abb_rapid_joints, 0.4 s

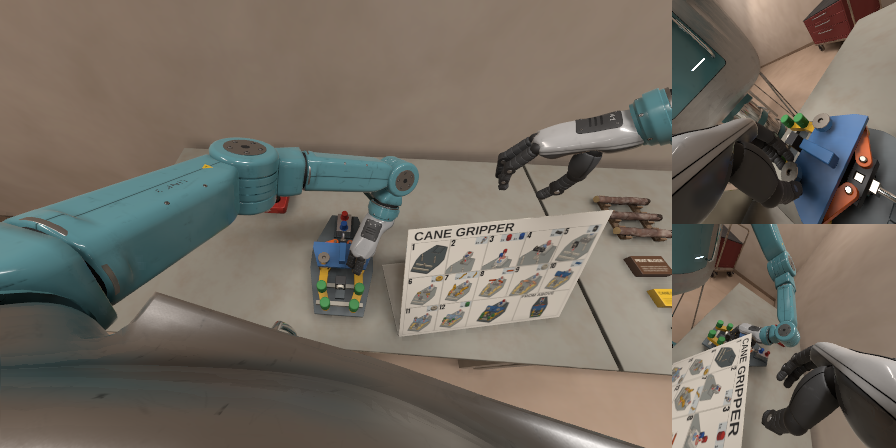R joints 86 57 -74 100 110 -70 -40, 464 -210 1112, 1 0 -100, 19 98 0, 44, tips 15 17 124, 24 76 125, 7 76 125. L joints 70 1 -95 59 101 -97 -131, 370 32 874, -1 0 -100, 99 -16 -1, 26, tips 14 -24 124, 24 -66 125, 6 -65 126. Torso joints 383. Base. Head 16 57. Camera 111 19 1425, 52 15 -84, 27 -96 0
T_ROB_R: MoveAbsJ [85.5,56.8,-73.8,99.6,109.5,-69.8,-39.5], vmax, fine, tool0;
T_ROB_R: g_MoveTo 43.7;
T_ROB_R: Set_thumb [15.0,17.4,124.4];
T_ROB_R: Set_index [23.7,76.2,125.2];
T_ROB_R: Set_middle [6.8,75.9,125.2];
T_ROB_L: MoveAbsJ [70.2,1.3,-95.0,58.7,100.5,-97.5,-130.7], vmax, fine, tool0;
T_ROB_L: g_MoveTo 26.2;
T_ROB_L: Set_thumb [13.8,-24.3,124.3];
T_ROB_L: Set_index [24.1,-65.8,125.1];
T_ROB_L: Set_middle [5.8,-65.3,125.7];
Set_torso [382.7];
Set_base [0.0,0.0,0.0];
Set_head [16.0,57.3];

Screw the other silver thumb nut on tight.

T_ROB_R: MoveAbsJ [85.6,56.8,-73.8,99.6,109.5,-69.9,-39.5], vmax, fine, tool0;
T_ROB_R: g_MoveTo 43.6;
T_ROB_R: Set_thumb [15.3,17.0,124.3];
T_ROB_R: Set_index [23.7,76.0,125.2];
T_ROB_R: Set_middle [6.7,76.6,125.0];
T_ROB_L: MoveAbsJ [66.7,18.8,-88.2,78.0,103.4,-73.8,-88.3], vmax, fine, tool0;
T_ROB_L: g_MoveTo 35.9;
T_ROB_L: Set_thumb [15.5,-20.9,124.3];
T_ROB_L: Set_index [24.1,-70.7,125.1];
T_ROB_L: Set_middle [5.8,-72.2,124.8];
Set_base [0.1,0.0,0.0];
